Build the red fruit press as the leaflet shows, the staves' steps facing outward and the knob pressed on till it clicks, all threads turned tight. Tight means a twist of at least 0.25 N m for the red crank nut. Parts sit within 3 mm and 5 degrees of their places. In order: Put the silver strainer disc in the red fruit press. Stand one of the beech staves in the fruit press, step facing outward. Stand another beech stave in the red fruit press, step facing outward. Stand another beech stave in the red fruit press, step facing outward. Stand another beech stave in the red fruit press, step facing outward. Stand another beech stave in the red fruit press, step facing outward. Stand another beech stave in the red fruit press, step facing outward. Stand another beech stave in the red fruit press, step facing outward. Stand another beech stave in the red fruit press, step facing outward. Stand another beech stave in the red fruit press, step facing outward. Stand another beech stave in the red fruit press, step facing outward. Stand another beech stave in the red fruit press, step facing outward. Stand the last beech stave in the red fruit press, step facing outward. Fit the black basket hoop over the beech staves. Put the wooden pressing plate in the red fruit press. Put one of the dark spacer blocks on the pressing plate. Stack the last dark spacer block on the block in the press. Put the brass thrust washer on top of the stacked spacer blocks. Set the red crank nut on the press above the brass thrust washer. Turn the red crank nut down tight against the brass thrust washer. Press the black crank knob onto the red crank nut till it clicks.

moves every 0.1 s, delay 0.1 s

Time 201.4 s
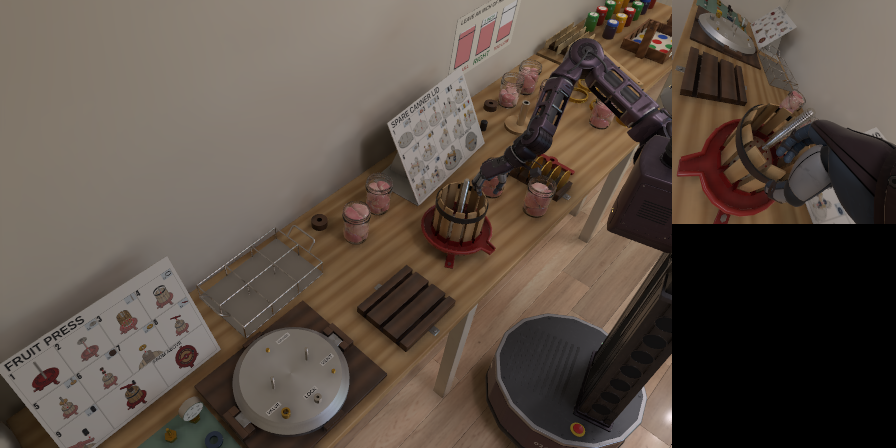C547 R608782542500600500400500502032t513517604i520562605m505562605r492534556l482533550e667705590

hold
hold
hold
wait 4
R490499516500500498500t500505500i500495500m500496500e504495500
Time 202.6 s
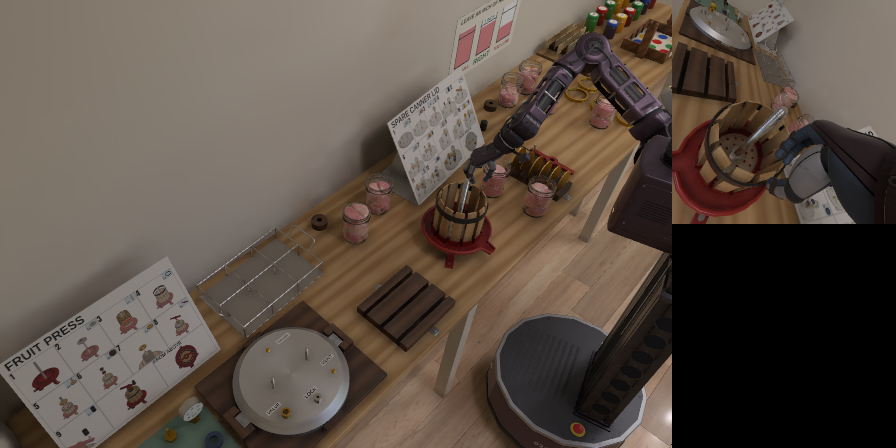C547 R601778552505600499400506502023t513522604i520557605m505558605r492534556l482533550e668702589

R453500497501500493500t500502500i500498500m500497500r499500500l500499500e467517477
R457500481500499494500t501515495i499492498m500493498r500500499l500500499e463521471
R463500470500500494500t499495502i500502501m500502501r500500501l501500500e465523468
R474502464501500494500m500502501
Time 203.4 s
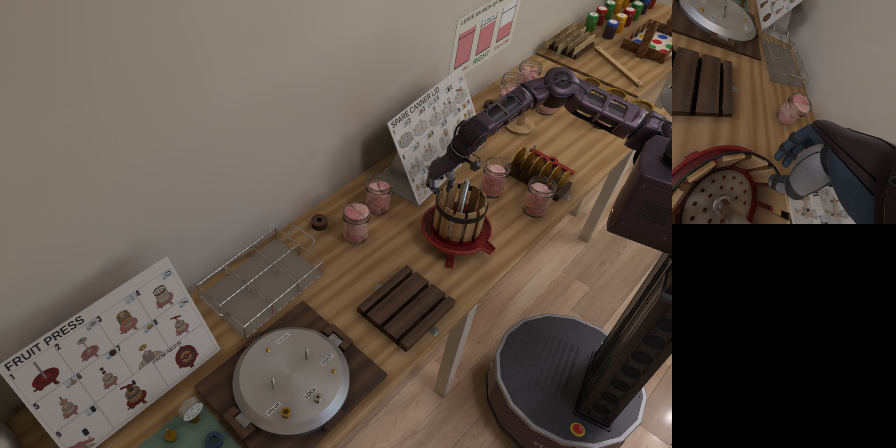C547 R575780539523597500403523502017t512525605i520554605m505555605r492534556l482533550e646715570

hold
hold
R501509499
R501517499
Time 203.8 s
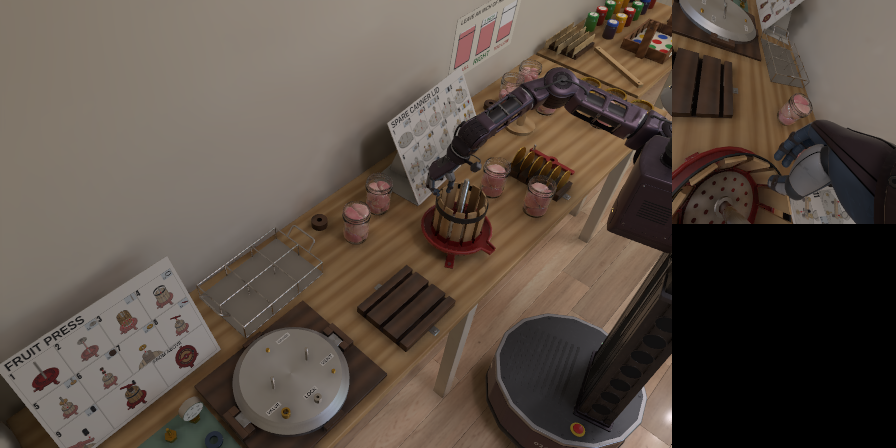C547 R575780539522597500403522502017t512525605i520555605m505555605r492534556l482533550e646715570

R501518499
R500513499
R500509499
R501508499500500500500
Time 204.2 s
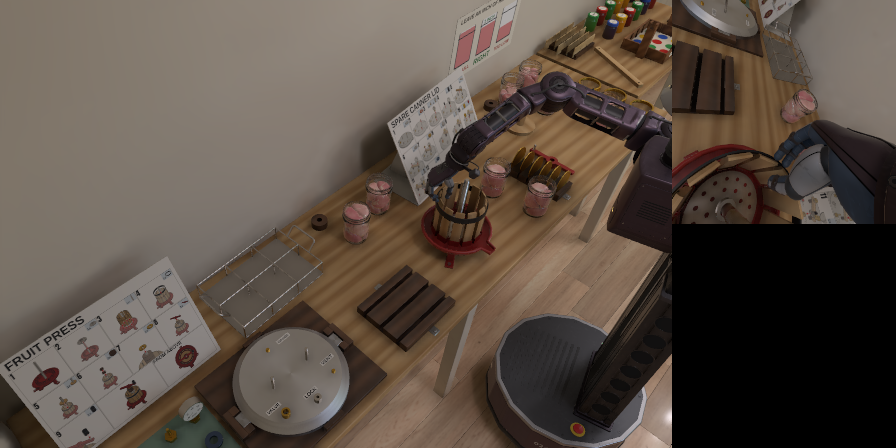C547 R575786539522597500403522502017t512525605i520555605m505555605r492534556l482533550e645719570

hold
R502504499
Rm500501501
hold
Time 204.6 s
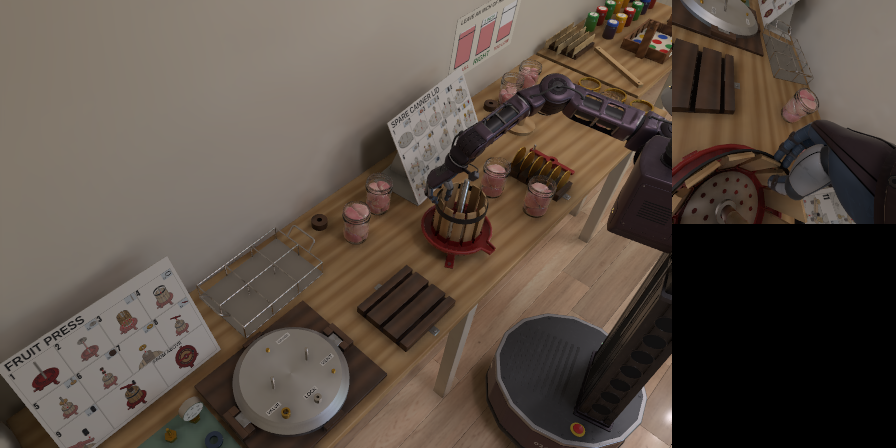C547 R575788539522598500402522502017t512525605i520554605m505554605r492534556l482533550e645720570

hold
R501493499i500501501m500502501
R501483499
R500476499e503486499
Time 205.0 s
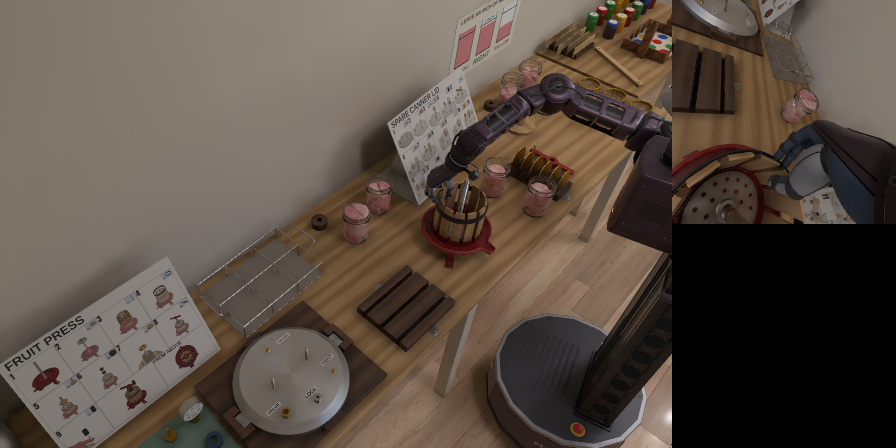C547 R575786539522597500403522502018t512524605i520555606m505555605r492534556l482533550e645720570

R500476499e502486498
R500484499
Rm500499500
hold
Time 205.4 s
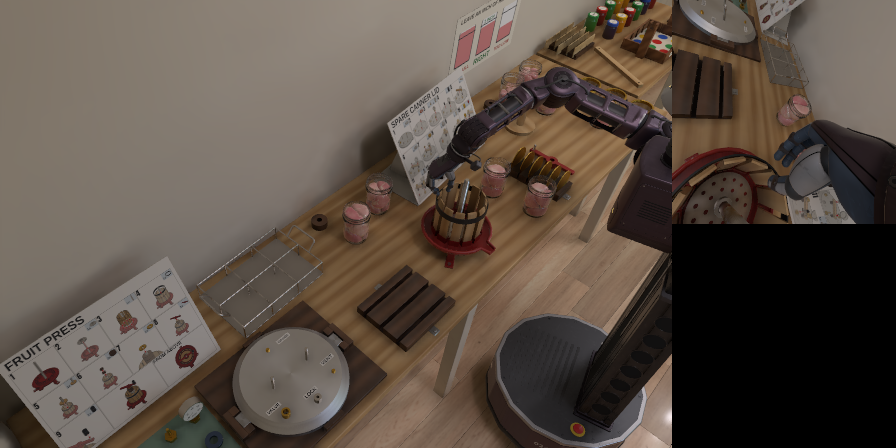C547 R575778539522597500403522502018t512524605i520555606m505555606r492534556l482533550e646715570

hold
hold
hold
hold
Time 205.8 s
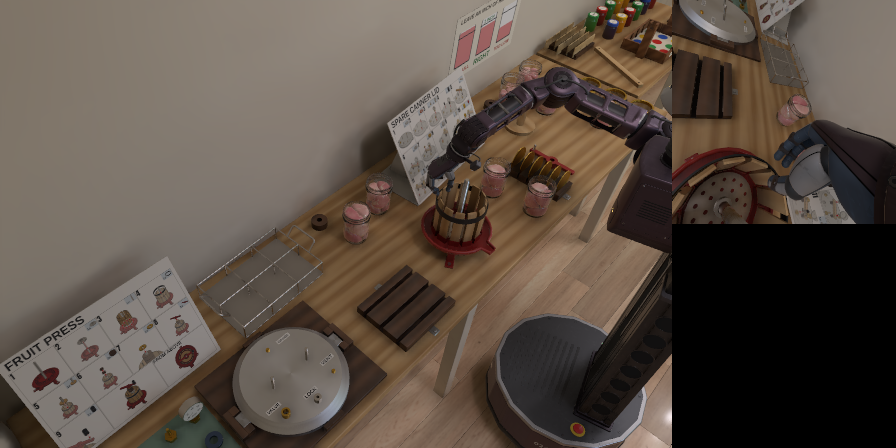C547 R575779539523597500403523502018t512524605i520555606m505554605r492534556l482533550e646715570

hold
R507479507500502501500t500489500i500510500m500511500
R514462517499505502500t500486500i500514500m500514500
R526470534498509504500e531474532
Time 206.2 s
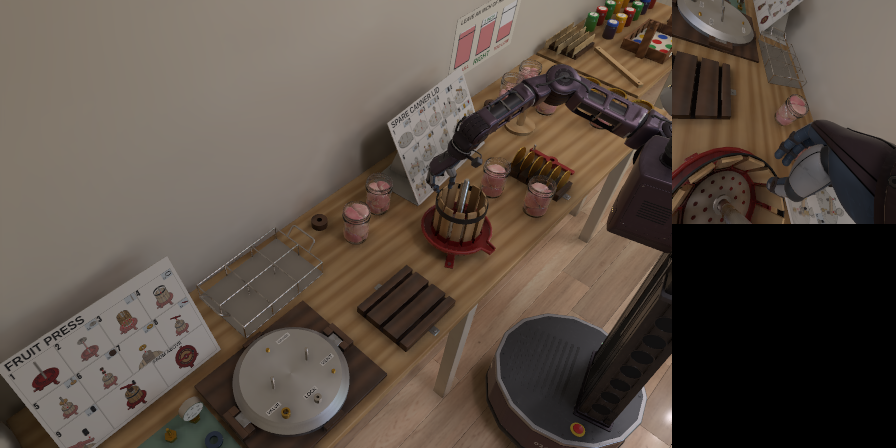C547 R576774541522598499402522503029t512519605i520560606m505560606r492534556l482533550e647713571

R535494546497513505500i500505499
R540508553497515505500
R541510555496515506500
R541510553496515506500e550501539
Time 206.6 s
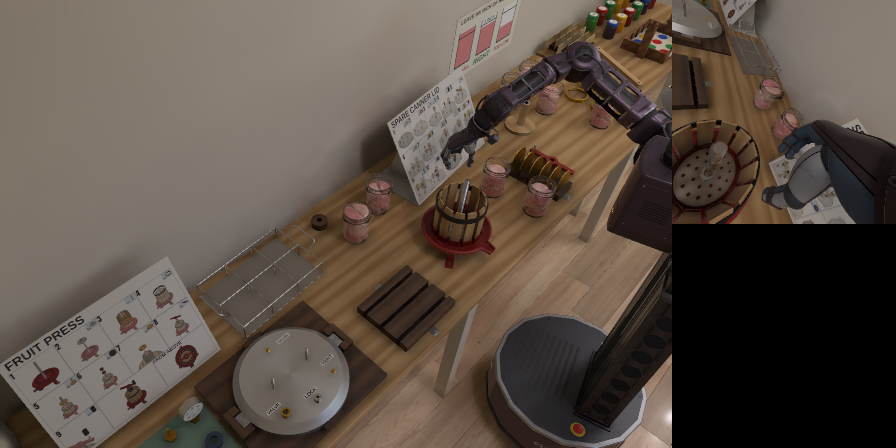C547 R590771560514599492403515520045t512511605i520568605m505568606r492534556l482533550e663706586

R541510553497515506500e552503534
R541510553497515505500
R540509552497515505500e557521530
R541510554497515505500
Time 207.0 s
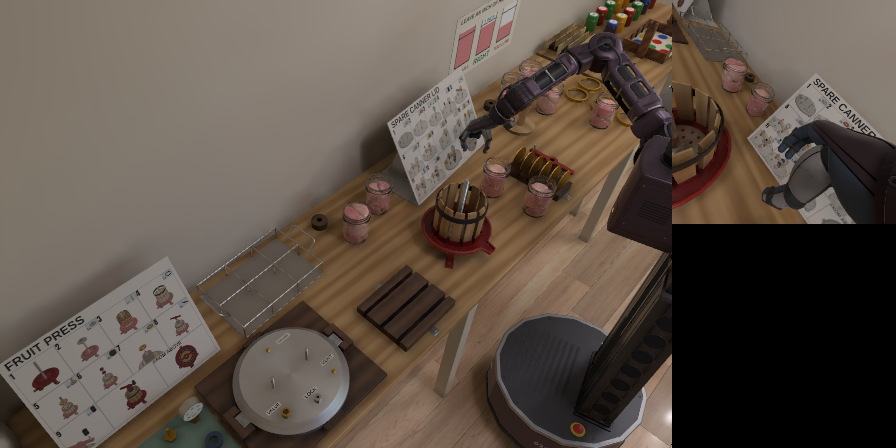C547 R606775582502599485409508540045t512511605i520568605m505568606r492534556l482533550e684708601

R541510554497515506500
R540509553497515506500e560529514
R541510553497515506500e557529508
R541510554497515505500e553523502
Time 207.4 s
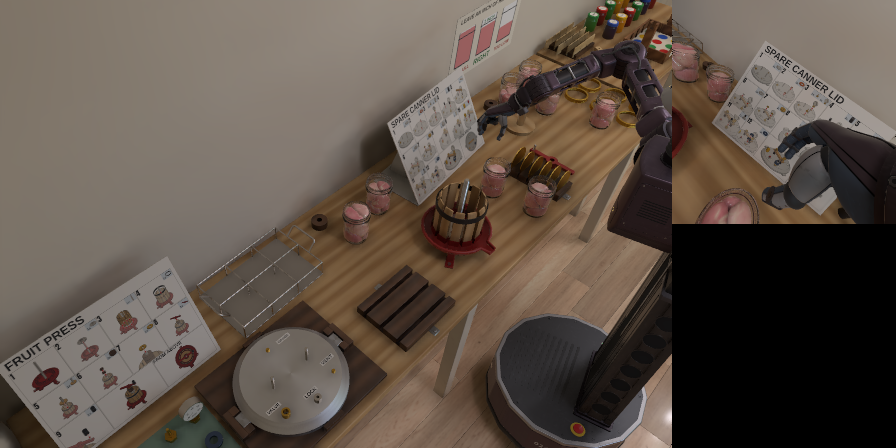C547 R623779604490598481419503558045t512511605i520568605m505568606r492534556l482533550e709719610

R540510553497515505500e546520498
R540510553497516506500e542519495
R540510553497516506500e537516493
R540510553497515506500e533514492
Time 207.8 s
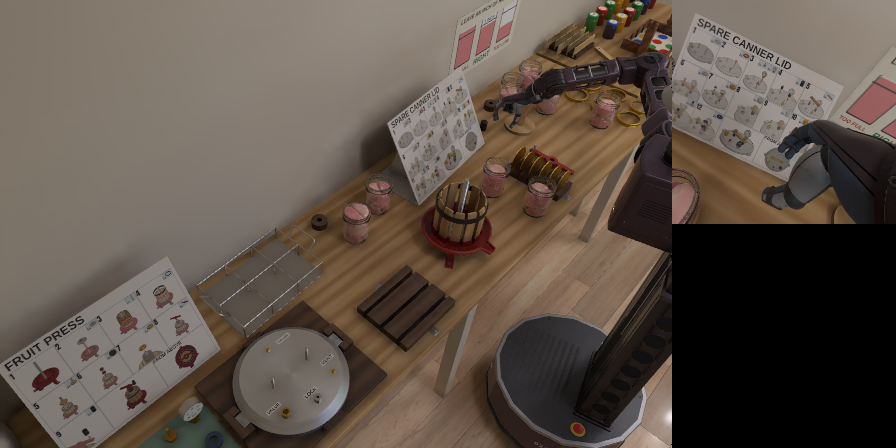C547 R639784627477595480433500575045t512511605i520568605m505568606r492534556l482533550e729728609

R540509552497515506500e527513492
R540510553497515506500
R540510553498515505500
R540510553498515506500
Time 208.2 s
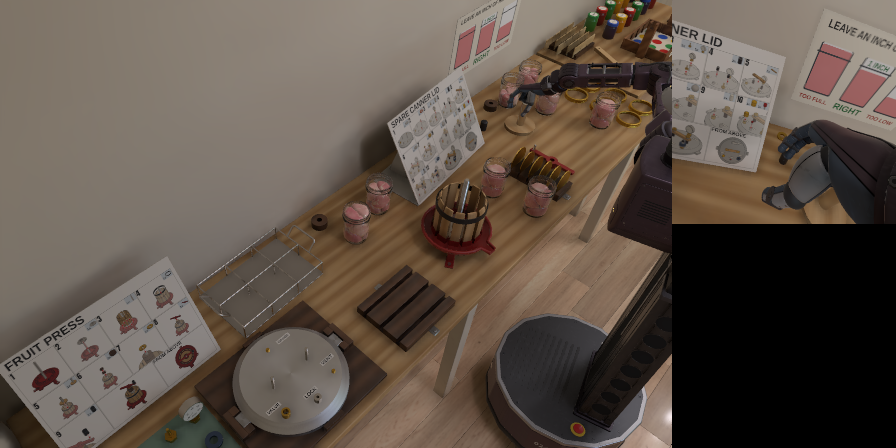C547 R656788649465592481450499587045t512511605i520568605m505568606r492534556l482533550e740733606

R539510552497515506500
R539510553497516506500
R537508549498515505500
R524505532499510503500
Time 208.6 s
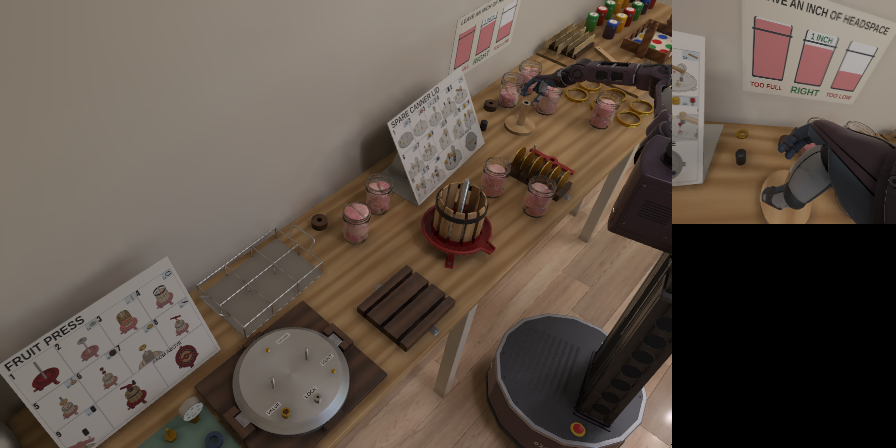C547 R672792671454588486470500596045t512511605i520568605m505568606r492534556l482533550e742735605

hold
hold
hold
R499499498
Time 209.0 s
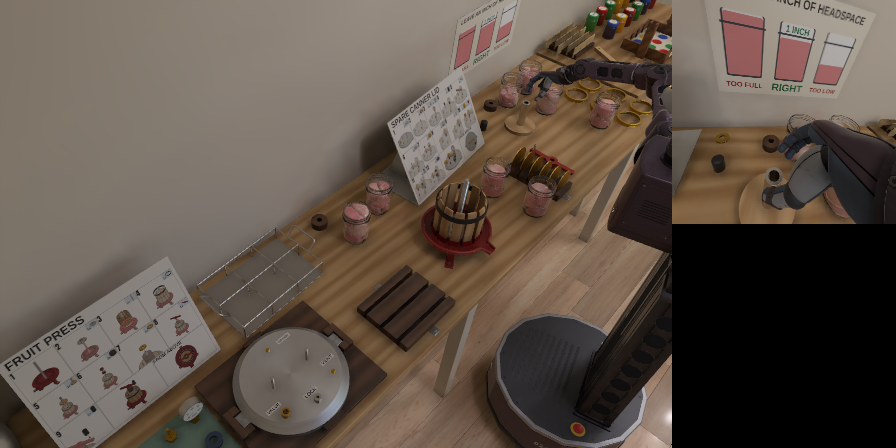C547 R676793677451587488476500597045t512511605i520568605m505568606r492534556l482533550e740735606

R497506501
R494517506
R492525507
R495527504
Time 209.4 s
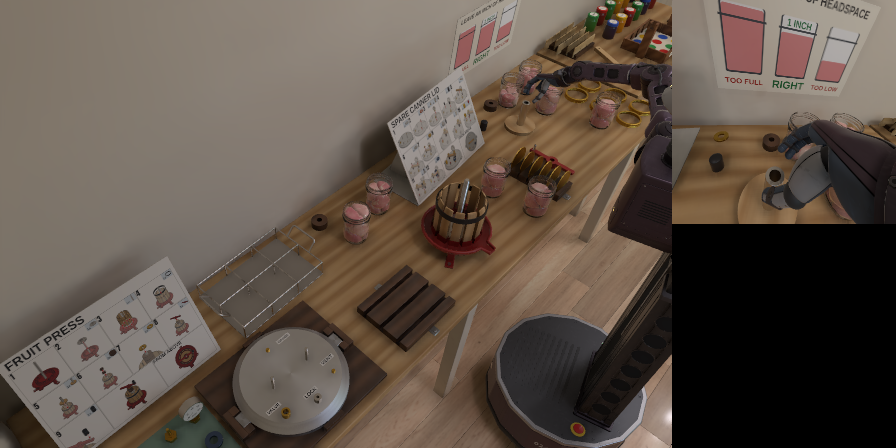C547 R675797678451587488476500597045t512511605i520568605m505568606r492534556l482533550e737736607

R498522500
R500516498
R500509498
R500504499
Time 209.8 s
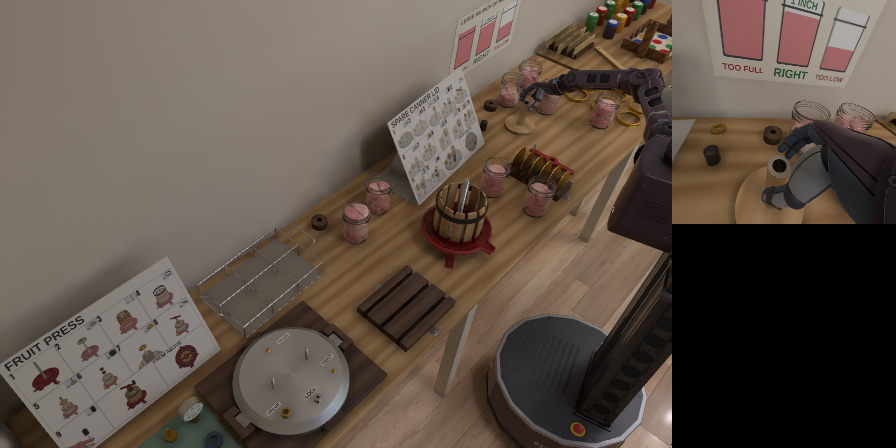C547 R674806679452587488476500597045t512511605i520568605m505568606r492534556l482533550e731740609

hold
hold
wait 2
R499498498
R499497498
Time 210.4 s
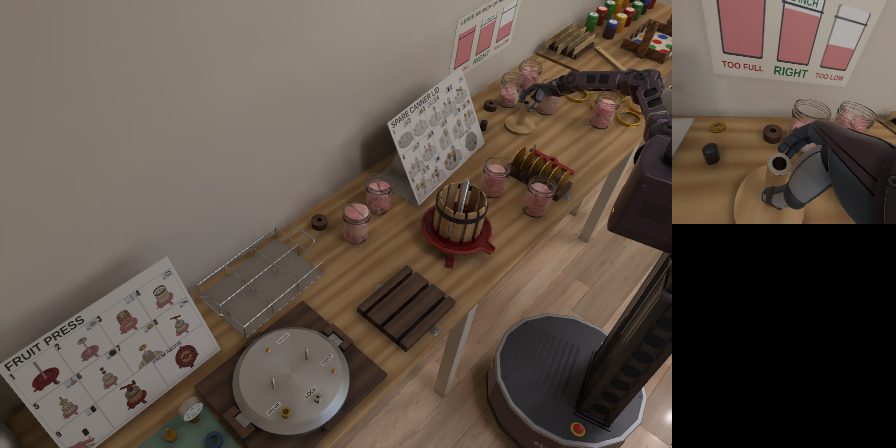C547 R674807679452587488476500597045t512511605i520568605m505568606r492534556l482533550e731741609

R499497498
hold
hold
Rt500507500i500495500m500495500
hold
